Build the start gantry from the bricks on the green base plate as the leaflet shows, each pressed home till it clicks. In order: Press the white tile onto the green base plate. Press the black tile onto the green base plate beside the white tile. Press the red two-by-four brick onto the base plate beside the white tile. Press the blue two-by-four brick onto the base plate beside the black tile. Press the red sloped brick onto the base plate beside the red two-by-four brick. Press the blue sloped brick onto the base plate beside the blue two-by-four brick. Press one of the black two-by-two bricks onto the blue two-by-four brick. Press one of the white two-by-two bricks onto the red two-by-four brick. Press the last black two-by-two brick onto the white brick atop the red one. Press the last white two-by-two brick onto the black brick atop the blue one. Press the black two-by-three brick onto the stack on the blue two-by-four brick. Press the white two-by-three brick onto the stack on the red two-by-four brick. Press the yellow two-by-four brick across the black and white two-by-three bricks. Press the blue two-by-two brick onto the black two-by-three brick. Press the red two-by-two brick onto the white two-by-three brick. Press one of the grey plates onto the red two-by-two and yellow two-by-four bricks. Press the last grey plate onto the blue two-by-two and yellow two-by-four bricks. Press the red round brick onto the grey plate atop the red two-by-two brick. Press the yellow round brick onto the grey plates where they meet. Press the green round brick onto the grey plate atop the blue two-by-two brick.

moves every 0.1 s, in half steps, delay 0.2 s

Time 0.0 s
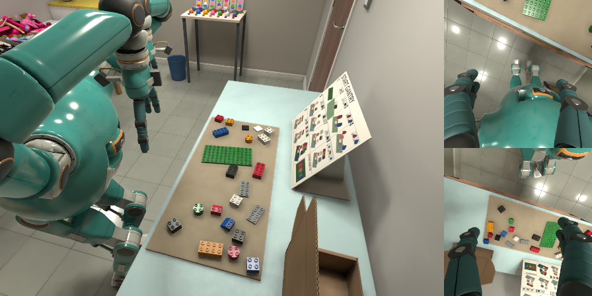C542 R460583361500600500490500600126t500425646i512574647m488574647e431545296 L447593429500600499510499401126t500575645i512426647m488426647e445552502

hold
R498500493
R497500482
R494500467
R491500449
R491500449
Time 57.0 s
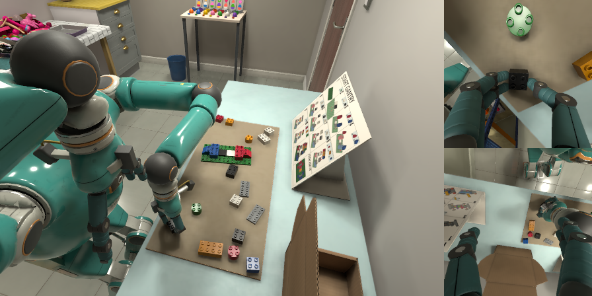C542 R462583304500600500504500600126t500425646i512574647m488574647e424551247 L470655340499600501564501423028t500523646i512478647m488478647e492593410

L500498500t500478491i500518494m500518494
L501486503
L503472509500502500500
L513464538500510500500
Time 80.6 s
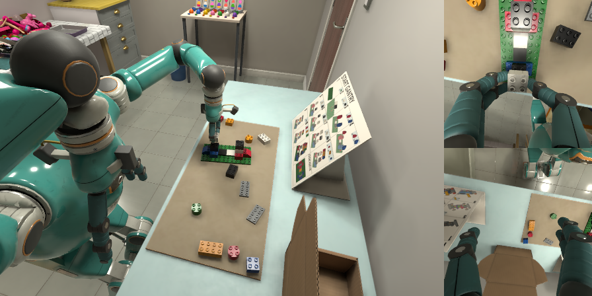C542 R462583304500600500504500600126t500425646i512574647m488574647e424551247 L498638420501600504490504401025t500521645i512479646m488479646e465586484

hold
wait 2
L500508500
L502516501500498500500
L502520501501498498500
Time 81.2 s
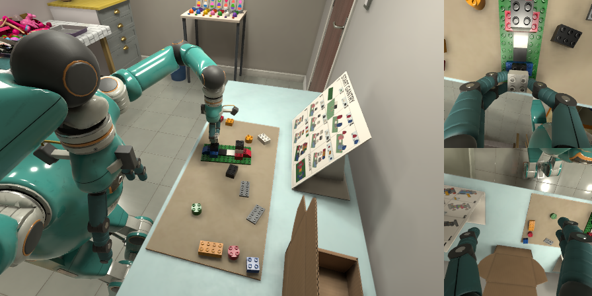C542 R462583304500600500504500600126t500425646i512574647m488574647e424551247 L498638420501600504490505401025t500521645i512479646m488479646e465586484

L500520500501498498500
L500518500
L500514500
L500510500
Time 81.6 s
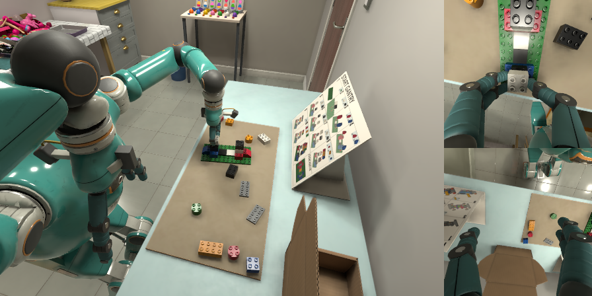C542 R462583304500600500504500600126t500425646i512574647m488574647e424551247 L498642420501600505492505400025t500521645i512479646m488479646e465588484

L500508500
L500512500
L500516500
L499522502e497500503
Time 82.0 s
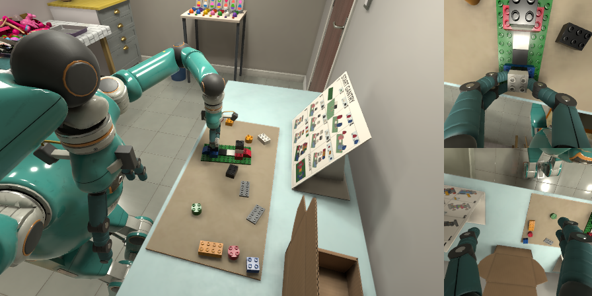C542 R462583304500600500504500600126t500425646i512574647m488574647e424551247 L498644420501600505492505400025t500521645i512479646m488478646e465589484

L499522502
L499522502
L499520502499500502500
L499520502
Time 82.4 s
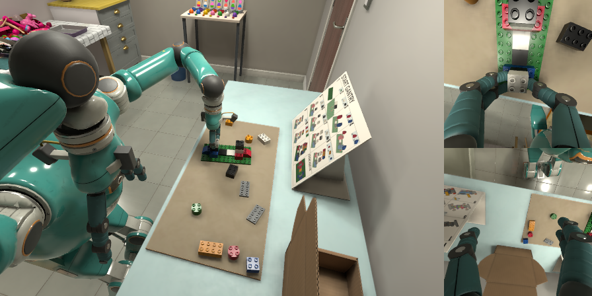C542 R462583304500600500504500600126t500425646i512574647m488574647e424551247 L498646420502600505492505400025t500521644i512479646m488478646e465588484

hold
Lt500483494i500514496m500514496
L499510502t500494498i500505499m500505499
L499502502t500501500i500499500m500499500
L499500502t500502500i500498500m500498500
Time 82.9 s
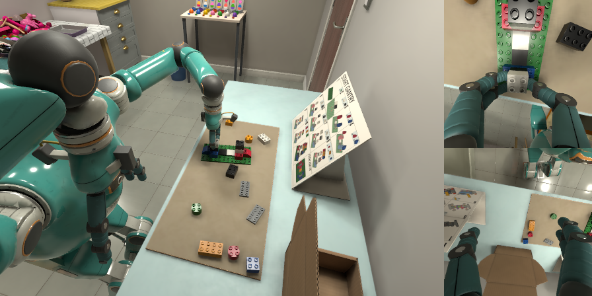C542 R462583304500600500504500600126t500425646i512574647m488574647e424551247 L498646420502600504492504400025t500521644i512478646m488478646e464588484

L499498502t500503500i500497500m500497500
L500486500t500503500i500496500m500496500
L503470497500494500500t500514500i500488500m500488500
L513460479500470500500t500517501i500484501m500485501
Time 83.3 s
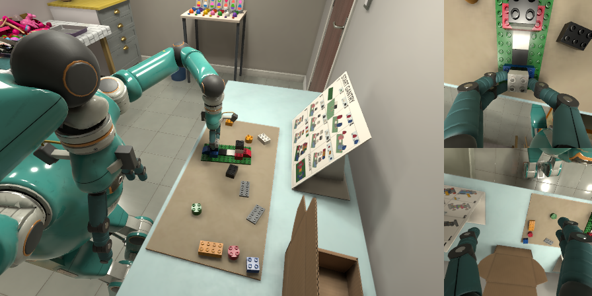C542 R462583304500600500504500600126t500425646i512574647m488574647e424551247 L498645420501600504492504400032t500524645i512476646m488475646e464588484

L524460459498446499500i500487500
L531474443498428499500m500492500
L536490436498416499500i500497500
L538506435498410499500e549500438
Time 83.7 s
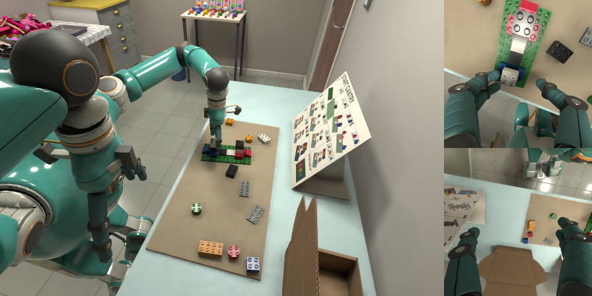C542 R462583304500600500504500600126t500425646i512574647m488574647e424551247 L502637414501600503520503402062t500540646i512461647m488461647e468586480

L538522435500410500500e544502443
L534542440500416500500
L530556447500426500500
L521552463498446499500
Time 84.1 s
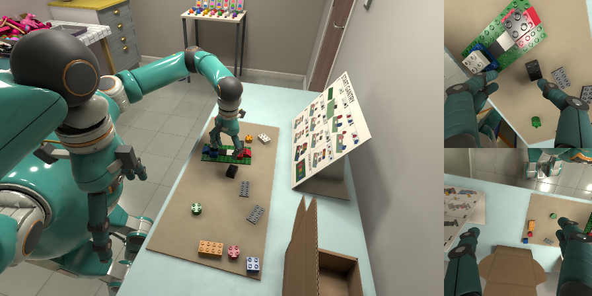C542 R462583304500600500504500600126t500425646i512574647m488574647e424551247 L510640400498600502575503434065t500542646i512459647m488459646e479586468

L512536477498468499500
L505518491
hold
L500500500500500500500
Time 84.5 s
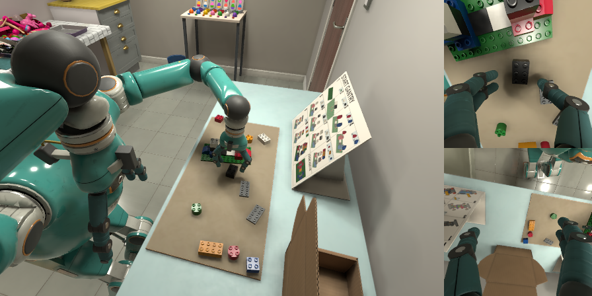C542 R462583304500600500504500600126t500425646i512574647m488574647e424551247 L514649393497600501593503464065t500542646i512459647m488459646e484591460

hold
L500502500t500496500i500504500m500504500
L502514501t500488500i500512500m500512500
L503526499t500488500i500512500m500512500
L501530498t500488500i500512500m500512500
L501526498t500488500i500512500m500512500
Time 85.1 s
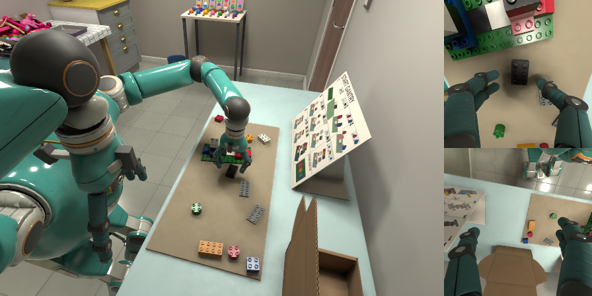C542 R462583304500600500504500600126t500425646i512574647m488574647e424551247 L514651393497600501593503464058t500538646i512463647m488463646e485592460

L500516500t500488500i500513500m500512500
Lt500497499i500502499m500502500
Lt500491497i500507498m500506498
Lt500482492i500513495m500513495
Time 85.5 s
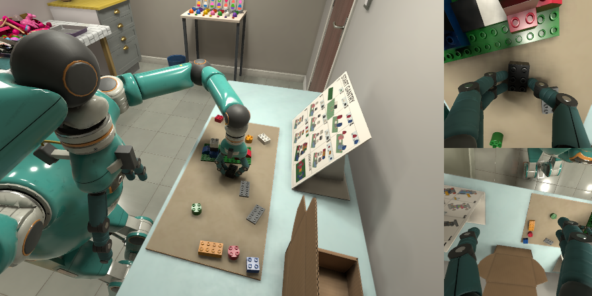C542 R462583304500600500504500600126t500425646i512574647m488574647e424551247 L514656393497600501593503464029t500523646i512477647m488477647e485595459

Lt500477490i500518494m500518494
hold
L500498500t500478491i500519494m500518494
L499486502500502500500
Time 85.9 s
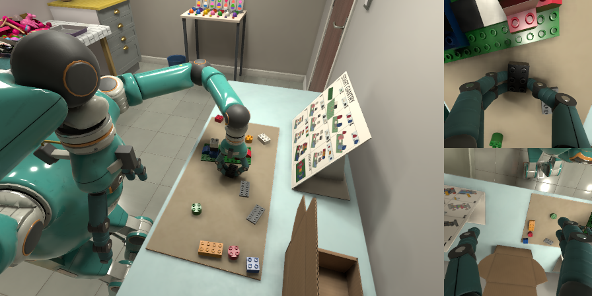C542 R462583304500600500504500600126t500425646i512574647m488574647e424551247 L514656393497600501593503464026t500521645i512478646m488478646e485595459

L496470505500508500500
L487452521500530500500
L476438541500556500500
L469434557500574500500
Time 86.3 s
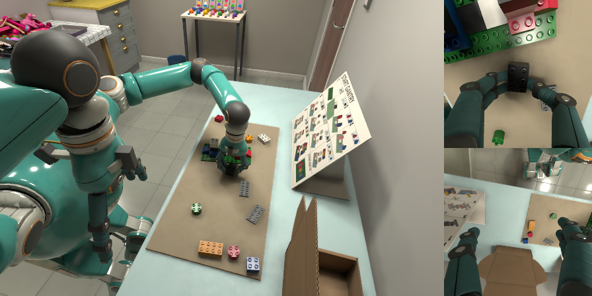C542 R462583304500600500504500600126t500425646i512574647m488574647e424551247 L514653393497600501592503462025t500521645i512478646m488478646e485594460

Re498500499 L465438562500584500500e457466555
L463456564502588501500e455472555
L463472564502588501500
L466490560501582503500
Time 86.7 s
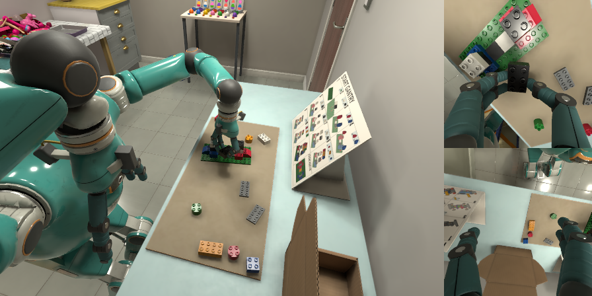C542 R462583304500600500504500600126t500425646i512574647m488574647e424551247 L508639404499600502562502422025t500521645i512478646m488478646e477587470

L470504553501572503500
L479508537501554503500
L488508523502534501500
L494506511502516501500
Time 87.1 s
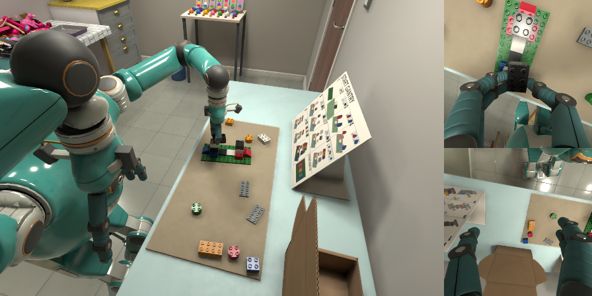C542 R462583305500600500504500600126t500425646i512574647m488574647e423551247 L500636417500600504507504400025t500521645i512478646m488478646e467585481

L499506504
L500504500
hold
hold
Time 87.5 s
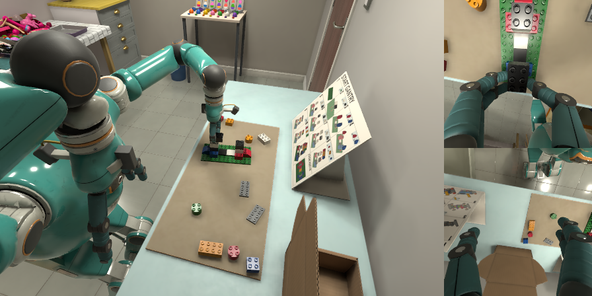C542 R462583304500600500504500600126t500425646i512574647m488574647e423551247 L498638420500600505491505401025t500521645i512478646m488478646e465586483

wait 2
L500502500498498499500
L500506500
L501508503
L502508501
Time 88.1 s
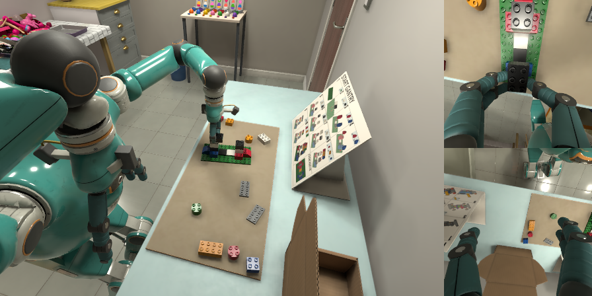C542 R462583304500600500504500600126t500425646i512574647m488574647e423551247 L498638420500600504492504400025t500521645i512478646m488478646e465586483

L500510500
L500516500
L499522502
L499524502
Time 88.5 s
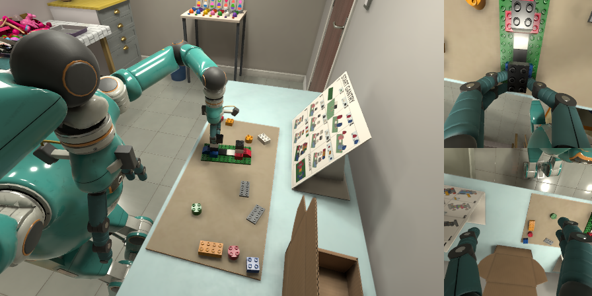C542 R462583304500600500504500600126t500425646i512574647m488574647e423551247 L498639420501600504492504400025t500521645i512478646m488478646e465586484

L499522502
hold
hold
L499510502t500489496i500509497m500509498
L499502502t500501500i500501500m500501500
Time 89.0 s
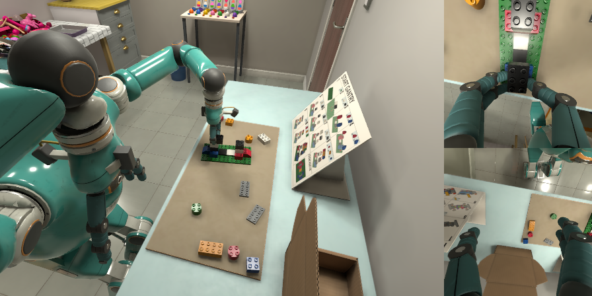C542 R462583304500600500504500600126t500425646i512574647m488574647e423551247 L498640420501600504492504400025t500521644i512478646m488478646e464587484

L499500502t500501500i500499500m500499500
L500498500t500502500i500497500m500497500
L500488500t500503500i500496500m500496500
L504474501500502500500t500508500i500492500m500492500
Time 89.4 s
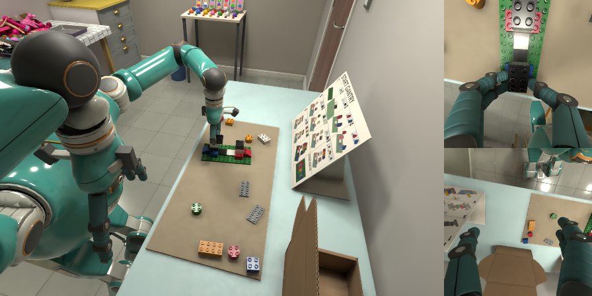C542 R462583304500600500504500600126t500425646i512574647m488574647e424551247 L498640420501600504492504400029t500523645i512477646m488477646e464587484

L528460511500514500500t500517500i500484500m500484500e502484494
L556456520500530500500e508486490
L585470530500546500500t500511500i500490500m500490500e518498483
L604490536498554499500e526512479
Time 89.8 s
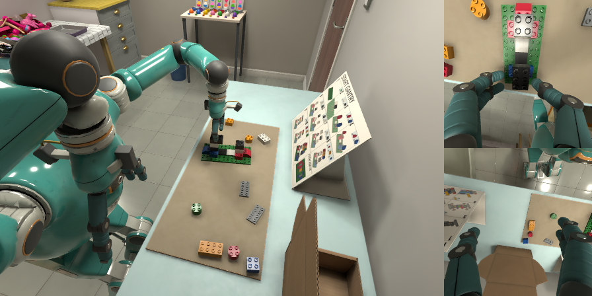C542 R462583304500600500504500600126t500425646i512574647m488574647e424551247 L502634422501600504485504401051t500535645i512466647m488466646e465585483

L612512538497558501500i500498500e529516476
L612526538500560500500
L608538537501558498500
L601552537501554498500
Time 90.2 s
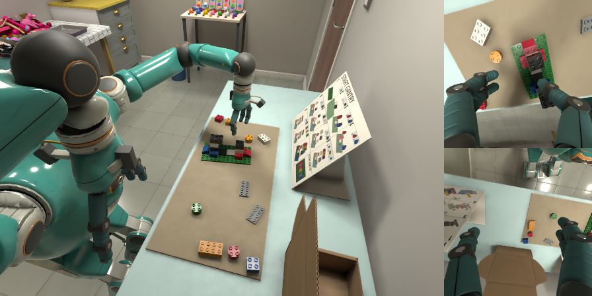C542 R462583305500600500504500600126t500425646i512574647m488574647e424551247 L524633430501600502448502415065t500542645i512460647m488459646e469586479

L588560533499548497500
L574560526499540497500
L549548516501526498500
L529532507501514498500
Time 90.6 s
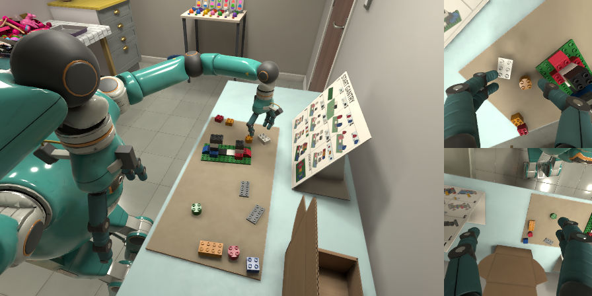C542 R462583304500600500504500600126t500425646i512574647m488574647e424551247 L544644438501600501420501441065t500542645i512460647m488459646e477592471

L513516504501506498500
L504506501501502498500
hold
hold
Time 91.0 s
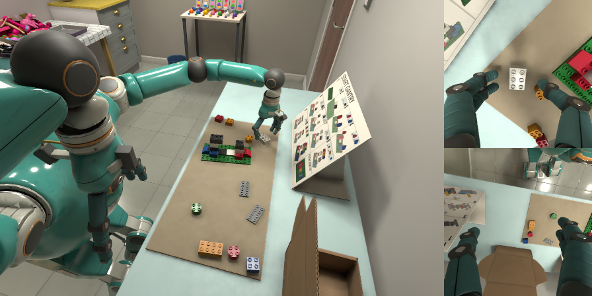C542 R462583304500600500504500600126t500425646i512574647m488574647e424551247 L550649440502600501414502449065t500542645i512460647m488459646e481596467

L499514502t500496500i500504500m500504500
L499528502t500488500i500512500m500512500
L499532502t500488500i500512500
L500528500t500488500i500512500m500512500
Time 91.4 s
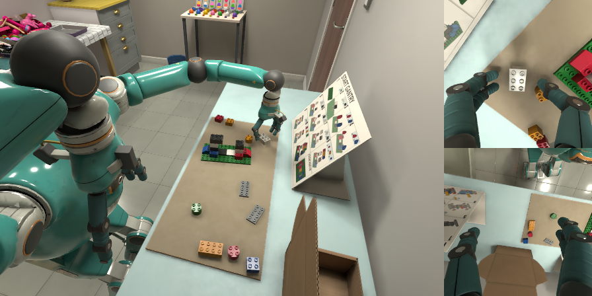C542 R462583304500600500504500600126t500425646i512574647m488574647e424551247 L550651440502600501414503449062t500540645i512461647m488461646e480597467

L500518500t500489500i500512500m500512500
Lt500489500i500512500m500512500
Lt500499500i500502500m500501500
Lt500492497i500506498m500506498
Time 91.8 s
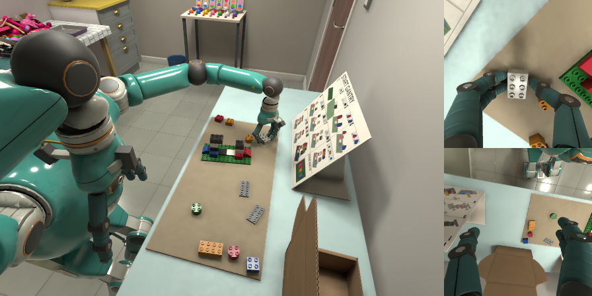C542 R462583304500600500504500600126t500425646i512574647m488574647e424551247 L550656440502600501414503449032t500525645i512476647m488476646e480599468

Lt500483493i500513495m500512495
Lt500477491i500517494m500517494
L500498500t500479492i500517494
L498488499t500479492i500518494m500517495
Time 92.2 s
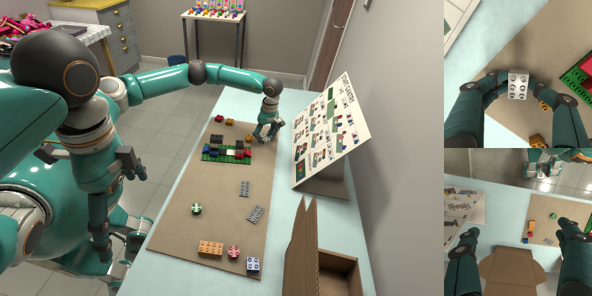C542 R462583304500600500504500600126t500425646i512574647m488574647e424551247 L550656440502600501414503449026t500522644i512479646m488478646e480599468

L497476497500496500500
L485460489500484500500
L468446475500470500500
L447438462502452501500
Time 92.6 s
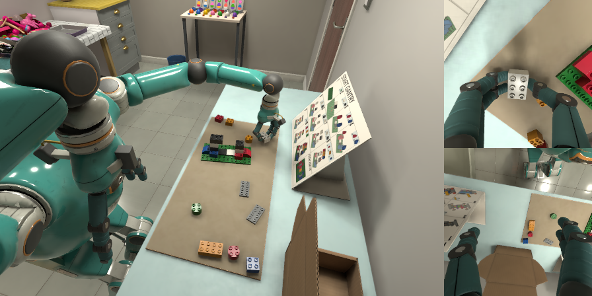C542 R462583304500600500504500600126t500425646i512574647m488574647e424551247 L549653439502600501416503446025t500522644i512479646m488479646e480598468

L434438451502440501500
L427442447502432501500
L426450444502428501500e489468509
L431466448502432501500
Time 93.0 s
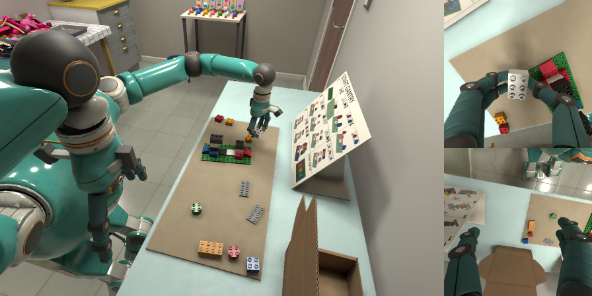C542 R462583304500600500504500600126t500425646i512574647m488574647e424551247 L538640430502600503441504420025t500522644i512479646m488479646e477592471

L443480456500442500500
L459490470499458502500
L476494482499474502500
L489500490
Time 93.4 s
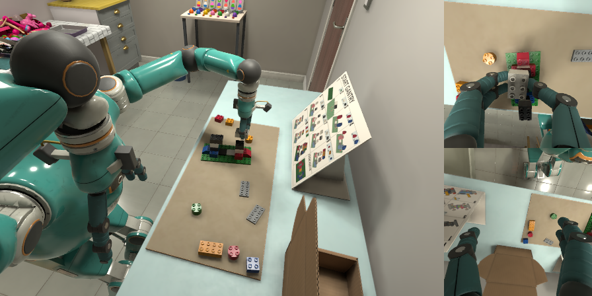C542 R462583304500600500504500600126t500425646i512574647m488574647e423551247 L524633420501600504483505402025t500522644i512479646m488479646e476587472

L497504497
hold
hold
hold
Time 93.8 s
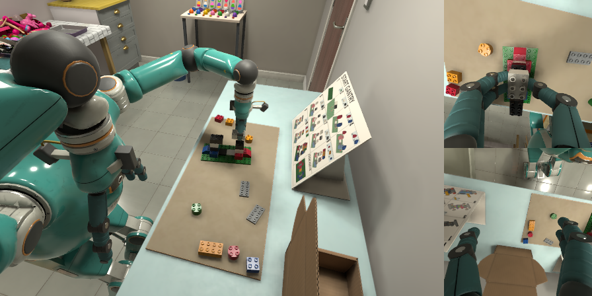C542 R462583304500600500504500600126t500425646i512574647m488574647e423551247 L522633418500600504490504401025t500522644i512479646m488479646e476587472

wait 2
L500508500500498500500
L499518502
L499522502500498500500
L499522502
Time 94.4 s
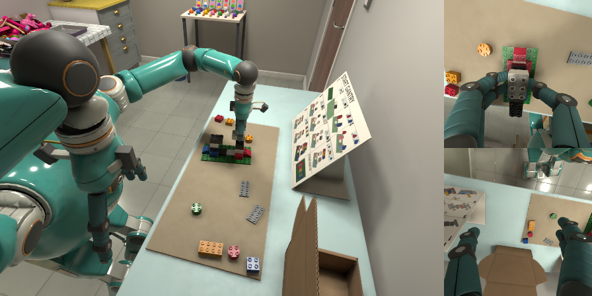C542 R462583304500600500504500600126t500425646i512574647m488574647e423551247 L522634418500600504491504401025t500522644i512479646m488479646e476587472

L500518500
L500514500
L500510500
L500508500
